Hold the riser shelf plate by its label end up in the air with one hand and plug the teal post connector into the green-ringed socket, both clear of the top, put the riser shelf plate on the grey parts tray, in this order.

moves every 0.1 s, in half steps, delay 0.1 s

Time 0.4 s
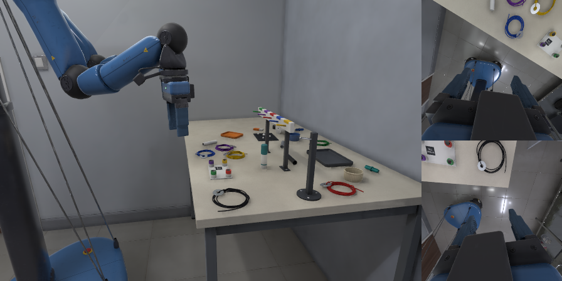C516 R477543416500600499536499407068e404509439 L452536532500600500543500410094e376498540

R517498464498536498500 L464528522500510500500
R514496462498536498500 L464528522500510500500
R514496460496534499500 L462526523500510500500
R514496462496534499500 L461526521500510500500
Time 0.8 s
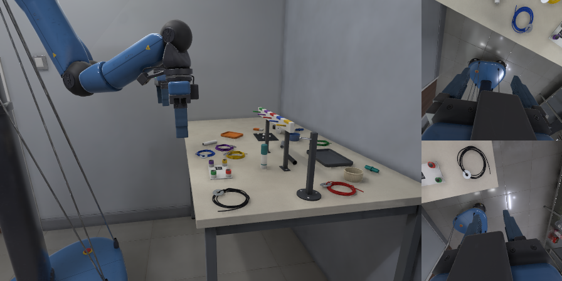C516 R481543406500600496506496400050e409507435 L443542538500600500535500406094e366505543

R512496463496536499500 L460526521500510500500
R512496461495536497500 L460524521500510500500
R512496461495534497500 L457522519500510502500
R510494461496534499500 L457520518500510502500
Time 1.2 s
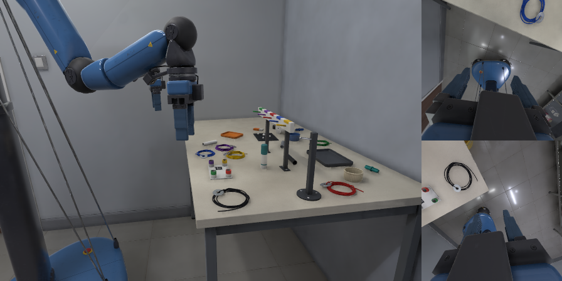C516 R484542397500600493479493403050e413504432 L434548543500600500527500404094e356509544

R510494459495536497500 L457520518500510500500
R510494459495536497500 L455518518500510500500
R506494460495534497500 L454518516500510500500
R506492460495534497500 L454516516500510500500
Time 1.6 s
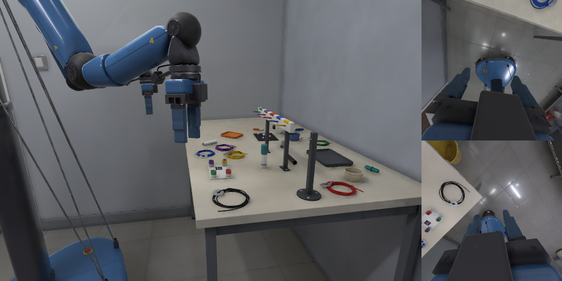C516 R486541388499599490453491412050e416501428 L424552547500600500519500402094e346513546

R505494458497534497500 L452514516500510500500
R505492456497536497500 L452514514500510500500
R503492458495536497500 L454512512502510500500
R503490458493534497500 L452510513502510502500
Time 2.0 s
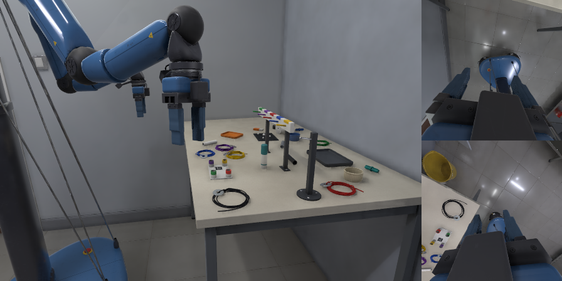C516 R487539379498599487430490429050e420498423 L413555550500600500512500401094e335515546

R501492459495534497500 L452510513500510502500
R501492457495534495500 L451508511500510500500
R501492457495534495500 L449506509500512500500
R499490457495536497500 L449506509500512500500
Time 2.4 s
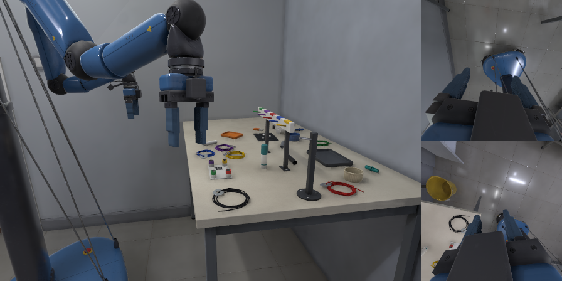C516 R488538369497599484414490451050e422495419 L402557552500600500503500400094e324516545

R497490458495536497500 L449504509500510500500
R497488458495534495500 L448502507500510502500
R497488458495534495500 L448500505500510502500
R495488456495534495500 L450500505500510500500
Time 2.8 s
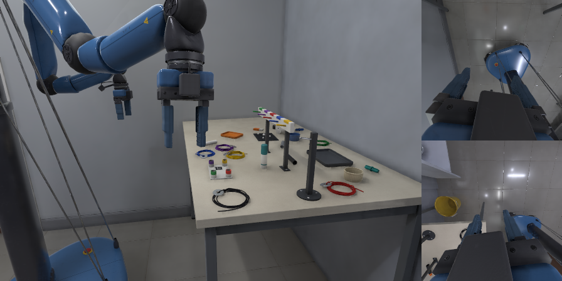C516 R487536360496598482403491476050e424491414 L391558554500600500495500400094e313516544

R493490457493534495500 L450498505500512500500
R493488457493534495500 L448496505500512500500
R491488457495534495500 L449494503500510500500
R491486457495534495500 L449492501500510500500
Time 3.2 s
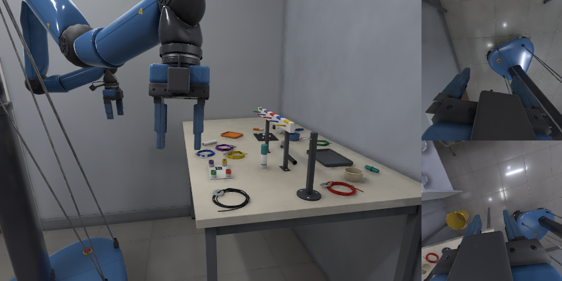C516 R485533350494597479400494503050e426487409 L380557555500600500486500401094e302514542

R491488459493534495500 L449490501500512502500
R491488459492534493500 L451490500500510502500
R490490465495528495500 L459492501500508500500
R493490475497520497500 L471494500500506500500
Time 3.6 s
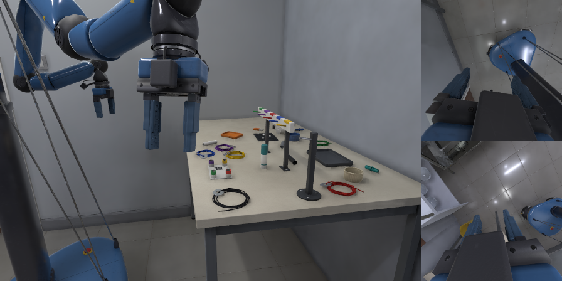C516 R483531341492597476404499528050e426483405 L369555555500600500478500402094e292511539

R495494487498510498500 L484496499500504500500
R499498496498504498500
hold
hold
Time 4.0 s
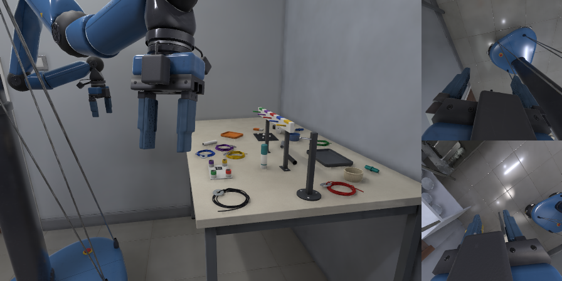C516 R483530339492597475406500533050e426482404 L367554555500600500477500403094e290510538

hold
B501499502
B505495507
B510489514
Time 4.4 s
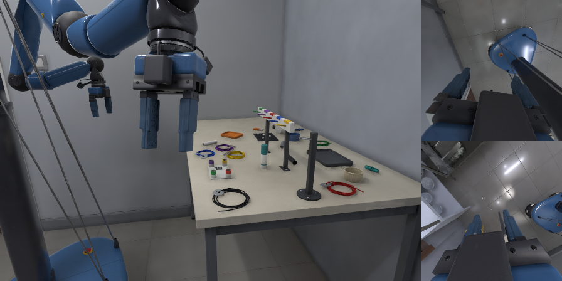C516 R485530341492597475405501532050e428482405 L367554555500600500478500403094e291510537

L504500499 B516484521
B521480527
B525475533
B529471539
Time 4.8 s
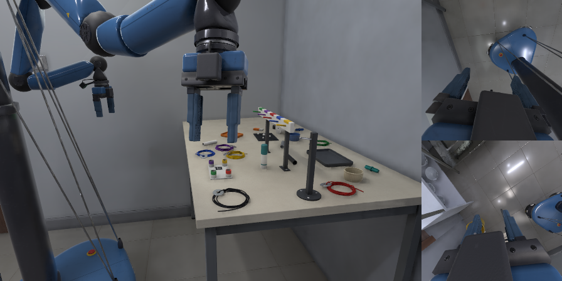C516 R509530350494597475403501524050e447482410 L374554554500600500486500401094e299510530

B533468544
B536466547
B538464550
B541462553
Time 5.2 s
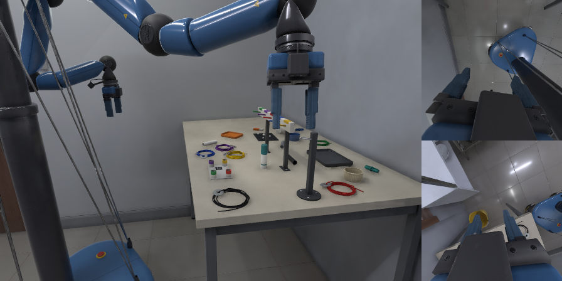C516 R548530372498597474400500510050e478482422 L385554554500600500500500400094e314510520

B542461555
B543460556
B542460556
B542460555
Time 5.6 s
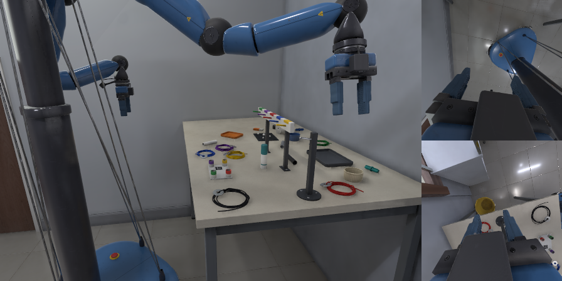C516 R591530406502597474400500493050e513482443 L398554557500600500518500402094e334510511

B540462553
B538464550
B535467546
B531470542
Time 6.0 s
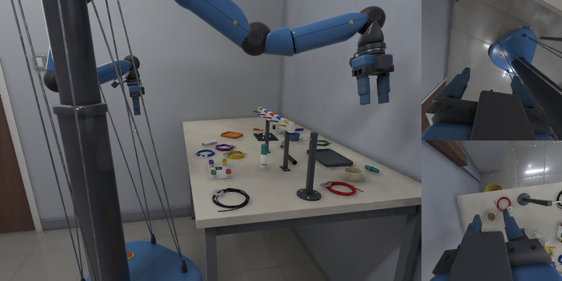C516 R623531442506597475403500477050e540482466 L410554561500600500533500405094e353510506

B527473537
B523477531
B519482525
B514486519
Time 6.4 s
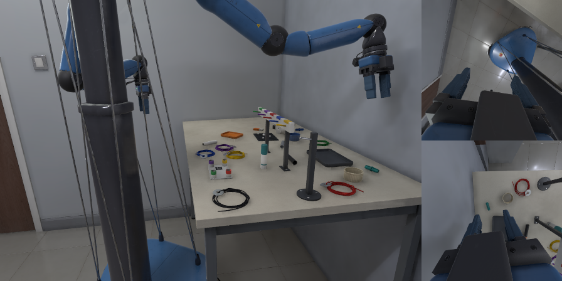C516 R641531468508597475405500467050e556482483 L416554565500600500542500409094e366510504

B508491512
B503496505
hold
hold
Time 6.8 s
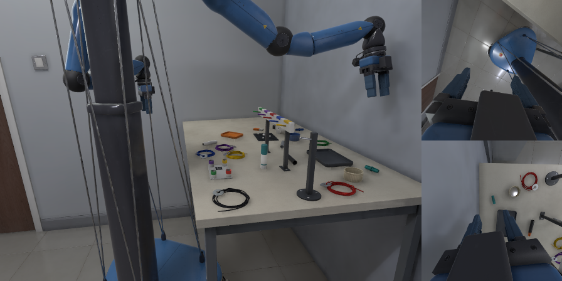C516 R644530473509597476406500465050e559482487 L418554566500600500544500410094e369510504

hold
hold
hold
hold
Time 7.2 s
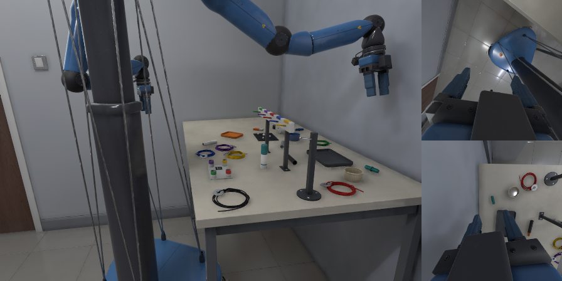C516 R644530473509597476406500465050e559482487 L417554565500600500544500410094e369510504

R500504500 L500504500
R498512498e500514500 L498514498e500514500
R498524498e500530500 L498526498e500530500
R498536500e500540500 L500534500e500540500
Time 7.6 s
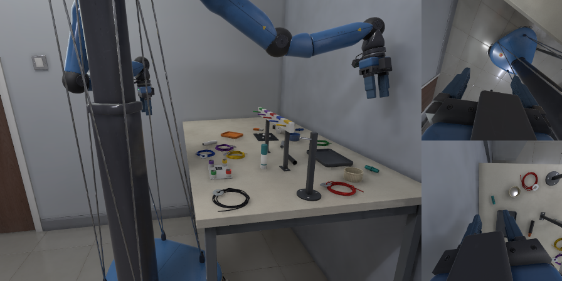C516 R644534473509597476406500465050e559485487 L417558565500600500544500410094e369513503

R502544500e500540500 L500542502e500540500
R502552502e500542500 L500552502e500540498
R500550500e500542500 L500550500e498540498
R498542500e500542500 L500542498e498540500
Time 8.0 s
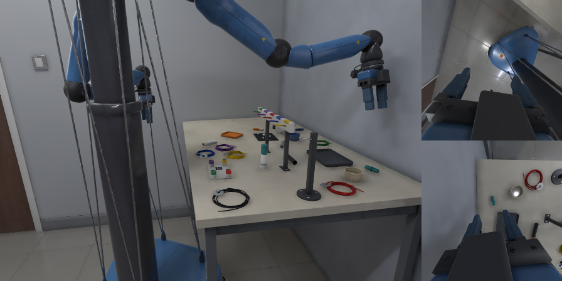C516 R644543473509597476406500465050e559492487 L417567566500600500544500410094e369520503

R500538498e500540500 L500540498e500540500
R500538500e500540500 L500540500e500540500
R500536500e500540500 L500538500e500540500
R500538500e500540500 L500538500e500540500
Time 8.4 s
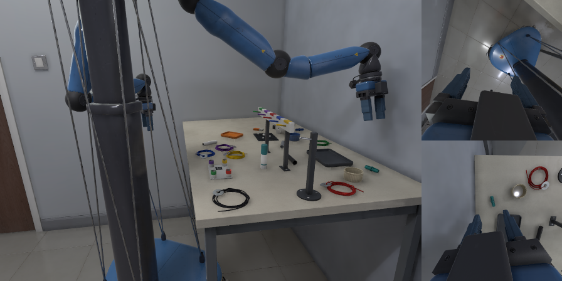C516 R644553473509597476406500465050e559504487 L417578565500600500544500410094e368531503

R500538500e500540500 L500538500e500540500
R500538500e500540500 L500538500e500540500
R500538500e500540500 L500538500e500540500
R498540500e500540500 L498540500e500540500
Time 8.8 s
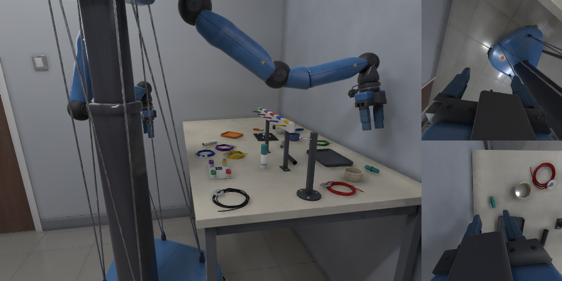C516 R644562473509597476406500465050e559513487 L418586566500600500544500410094e368540503

R498538500e500540500 L498538500e500540500
R500538500e500540500 L500538500e500540500
R500538500e500540500 L500538500e500540500
R500540500e500540500 L500540500e500540500
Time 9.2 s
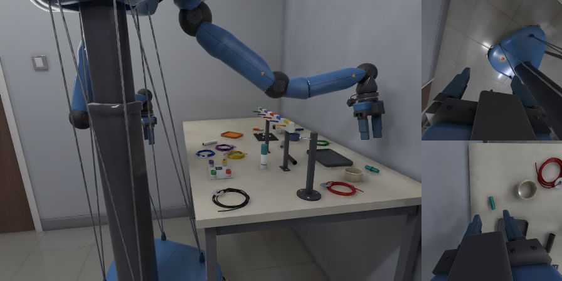C516 R644571473509597476406500465050e559522487 L417595566500600500544500410094e368549503

R500540500e500540500 L500540500e500540500
R500534500e500540500 L500536500e500540500
R500524500e502538500 L500524500e500540502
R500512500e500522500 L500512500e500524502
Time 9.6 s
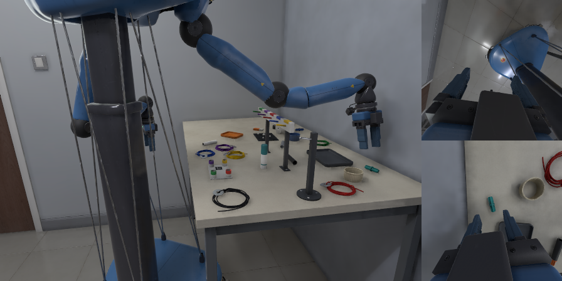C516 R644579473509597476406500465050e559530487 L417603566500600500544500410094e369558504

hold
hold
hold
hold
R500528498500496500500
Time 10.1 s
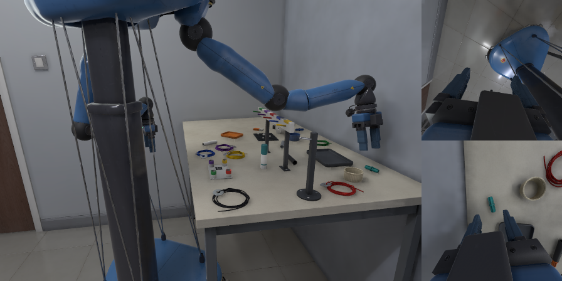C516 R644579473509597476406500465050e559531487 L417603566500600500544500410094e369559504

R499554496500494500500
R498564498500494502500
R500560500500496500500
R500550498
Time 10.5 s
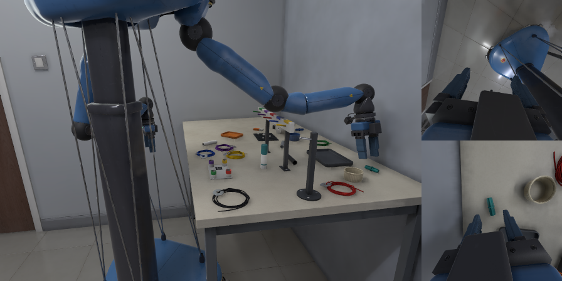C516 R644588473509597476407500462050e558532487 L417603566500600500544500410094e369559504

R498538498
R500524500
R500512500
R500504500
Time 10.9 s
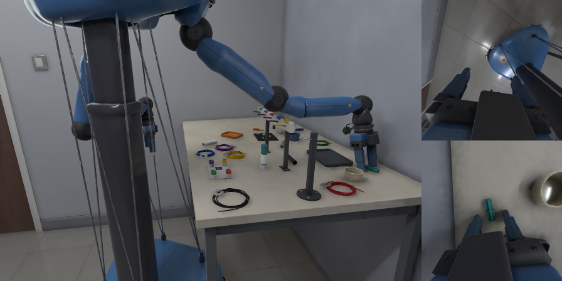C516 R644598472510597476408500462050e558532487 L417603566500600500544500410094e369559504

hold
R498502500500500500460
R500504500500500500460
R500504500500500500460
hold
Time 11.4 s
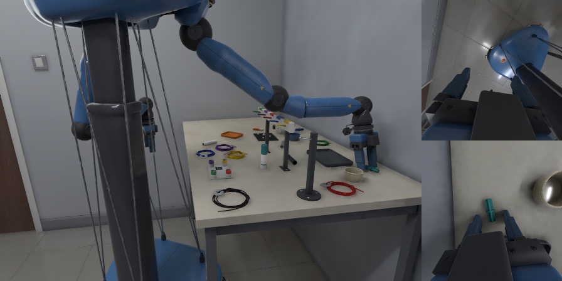C516 R644598472510597476408500462050e559531487 L417603566500600500544500410094e369559504

R500502500500500500460
R500504500500500500467
hold
hold
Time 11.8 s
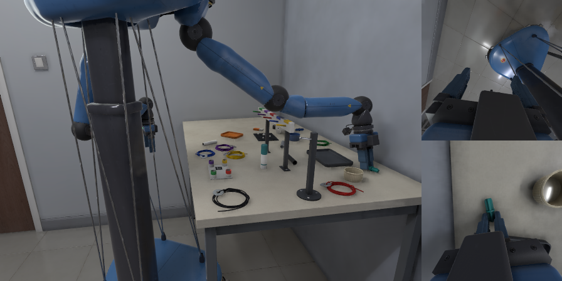C516 R644598472510597476408500462015e558532487 L417603566500600500544500410094e369559504

hold
hold
R500500500 L500496500
R500488500e500486500 L500484500e500484500
R500470500e500466500 L500468500e500466500
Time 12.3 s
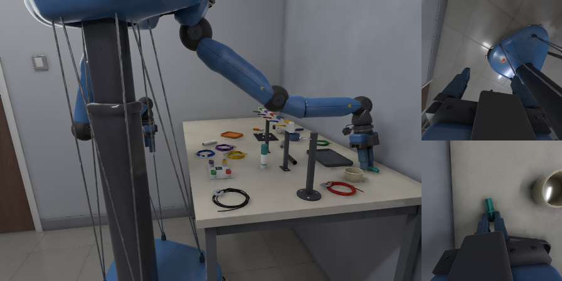C516 R644597472510597476408500462015e558531487 L417602566500600500544500410094e369558504

R500454500e500456500 L500456500e500458500
R498446500e500460500 L500450498e500458502
R500448500e500460500 L500452498e500460502
R500456500e500460500 L500458500e500460500
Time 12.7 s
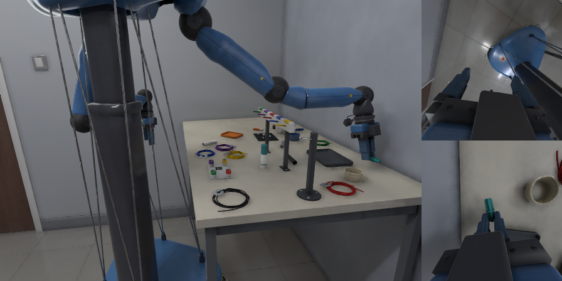C516 R644586472510597476408500462015e558521487 L417591565500600500544500410094e369549504

R500460500e500458500 L500460502e500460500
R500462500e500458500 L500460500e500460500
R500460500e502458500 L500460500e500460500
R500466500e502458500 L500468500e500458498
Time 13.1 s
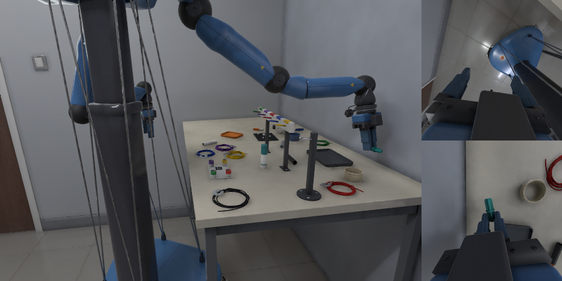C516 R644578473510597476408500462015e558515487 L417583565500600500544500410094e369542504

R500480500e502466500 L500482500e498466498
hold
hold
R500500500 L500498500
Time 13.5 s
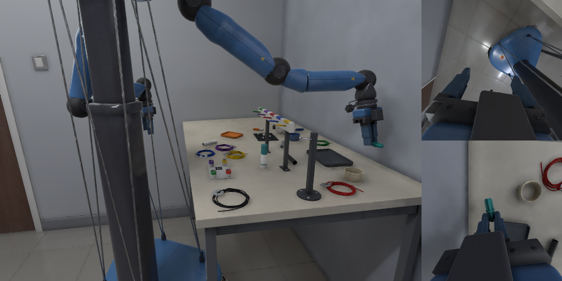C516 R644575472510597476408500462015e558508487 L417580565500600500544500410094e369535504

hold
hold
R490496539510498500500
R482494580521494502500
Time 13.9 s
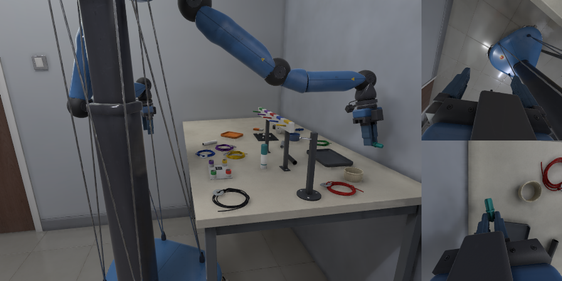C516 R643574476510597479408501461015e557509488 L418580565500600500544500410094e369535504

R476490599525492503500
R469488605529492502500
R464484606529490502500
R459480605528488504500
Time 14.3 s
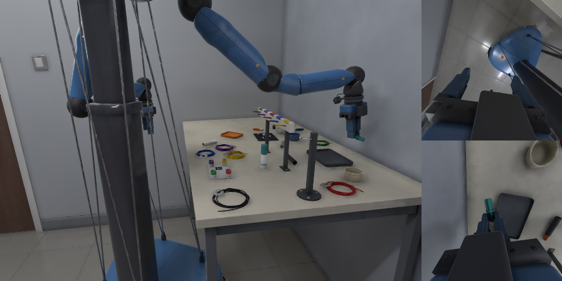C516 R636572499510600500411509456015e551516492 L418580566500600500544500410094e369535504

R455476602528486504500
R448474599528484504500
R443472594528482506500
R438470591526480507500
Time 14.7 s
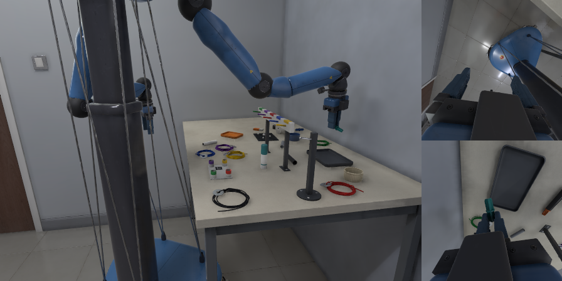C516 R625566521505598521416516448015e544521496 L417580565500600500544500410094e369535504

R433466588526478507500
R430464583524478507500
R434464582524476507500
R439466585522476508500
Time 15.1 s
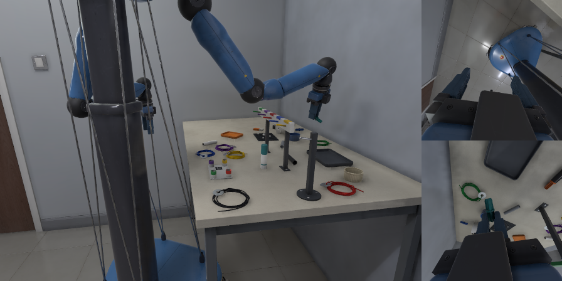C516 R610559540496592538425523438015e538526499 L417580565500600500544500410094e369535504

R446468591520476508500
R453468596520478508500
R456468598520478508500
R454468598521478510500
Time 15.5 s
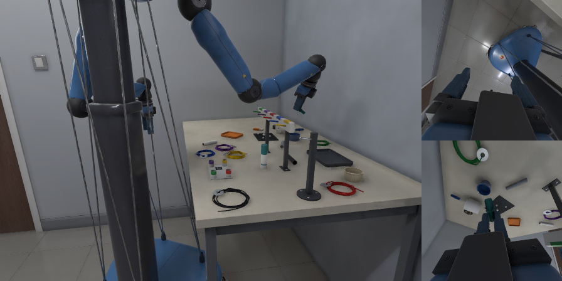C516 R599552560483585550435529429015e537525505 L418580565500600500544500410094e369535504

R451468596519478510500
R448466593519478510500
R444464590519478510500
R441462588519480512500
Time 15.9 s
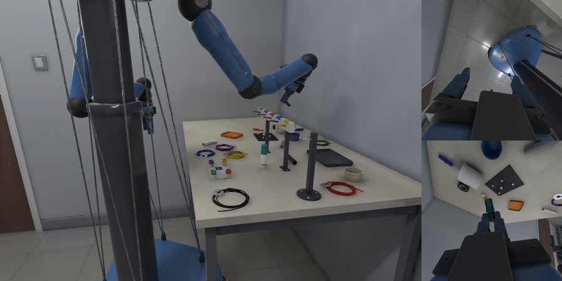C516 R587544581468576557446534423015e538522513 L418580565500600500544500410094e369535504

R436462583517480513500
R433458580517478513500
R430458574515478513500
R425456571516478515500
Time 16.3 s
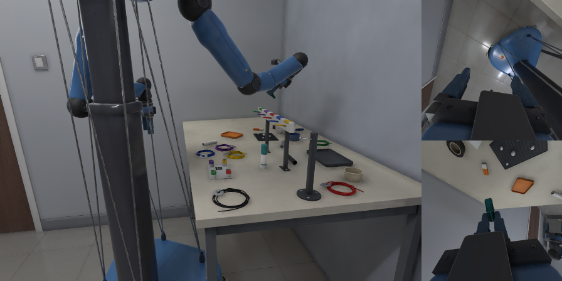C516 R572536600451565559455539420015e538518521 L417580565500600500544500410094e369535504

R423454568516478515500
R422454564514480515500
R419452560514480517500
R418452557514478517500
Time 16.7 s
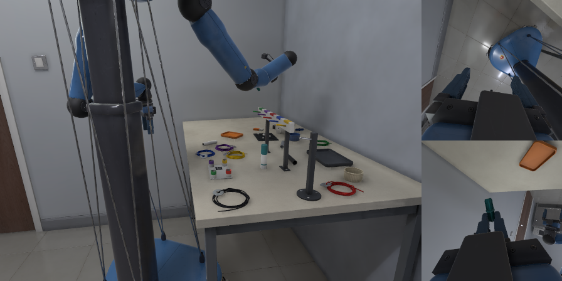C516 R555525614434551556464543417015e536515530 L417580565500600500544500410094e369535504

R415450553514478517500
R416450547512478518500
R424454539510482516500
R435460530509484512500
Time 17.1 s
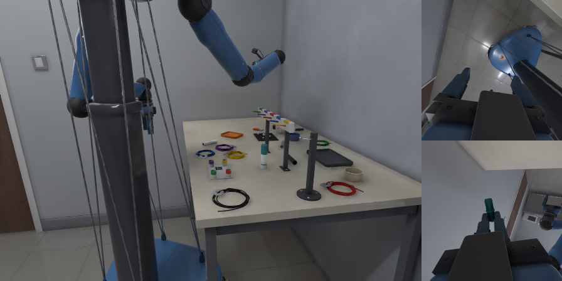C516 R537515625420537548471546416015e532511538 L417580566500600500544500410094e369535504

R453470520506488511500
R472480512504492507500
R487492505
hold
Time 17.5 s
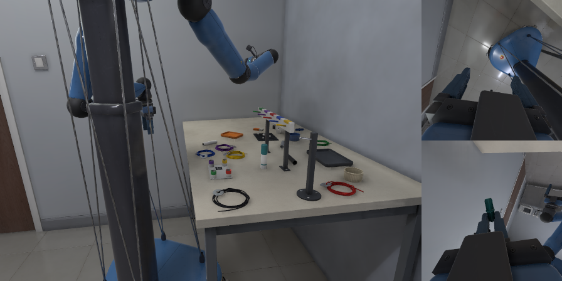C516 R529510628415531543474547416015e531509542 L417580566500600500544500410094e369535504

hold
hold
B500500497
B500500492
B500501487
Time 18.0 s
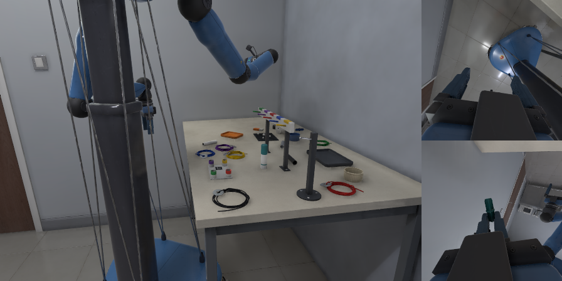C516 R530510628416531544474547416015e531510540 L418580566500600500543500410094e369535504

B500501481
B500501475
B500501470
B500502465
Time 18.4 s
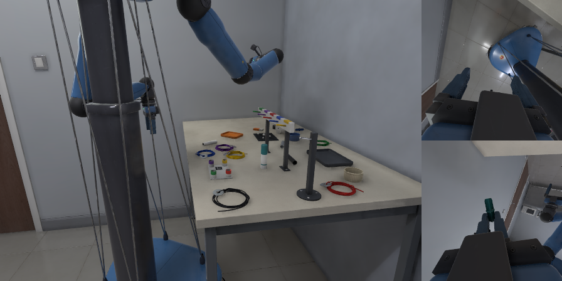C516 R539510621419531549468547418015e534510533 L423580566500600500537500407094e370535509

B500502460
B500502455
B500502451
B500502446
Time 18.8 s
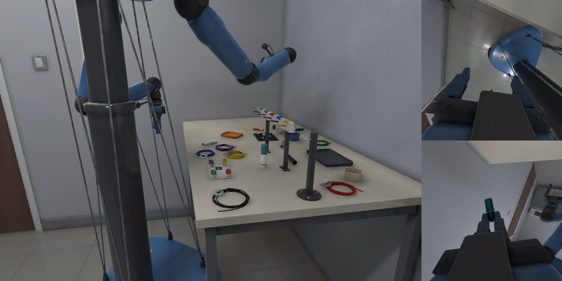C516 R552510608425531558459547422015e537510523 L430580567500600500527500404094e371535515

B501502442
B501503438
B500503434
B500503431
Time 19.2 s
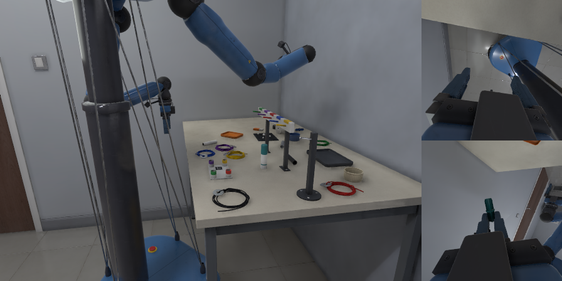C516 R573510582438531572444547432015e541510498 L445580566500600500506500400094e377535529

B501503428
B501503426
B500503423
B500504421
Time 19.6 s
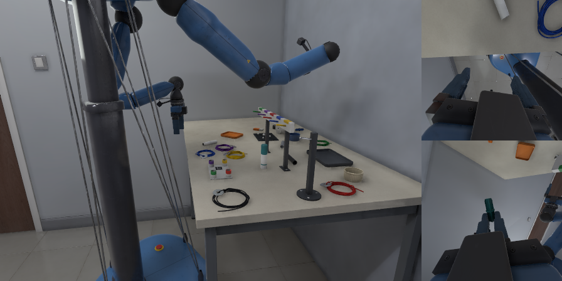C516 R589510548456531584430547446015e539510473 L461580562500600500484500401094e387535541

B500504419
B501503418
B501503417
B501504417
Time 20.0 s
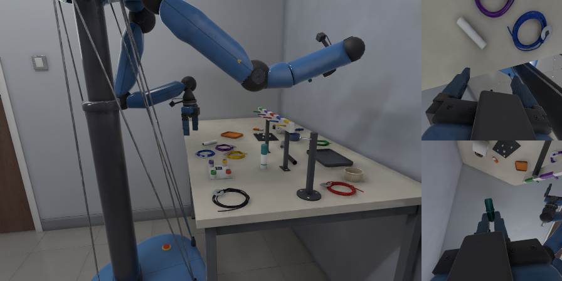C516 R597510507479531593419547465015e530510447 L477580552500600500459500409094e400535551

B500504416
B500503417
B500503417
B501504418
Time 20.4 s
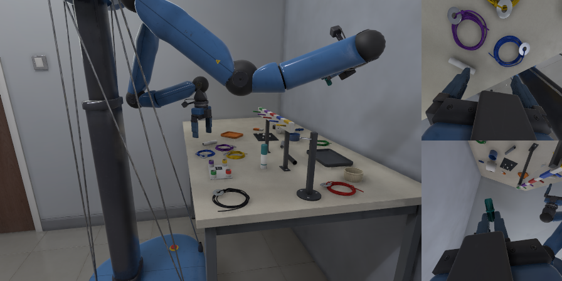C516 R595510470500531595413547485015e519510429 L489580541500600500440500420094e411535557

B501504420
B501503421
B500503423
B500503426
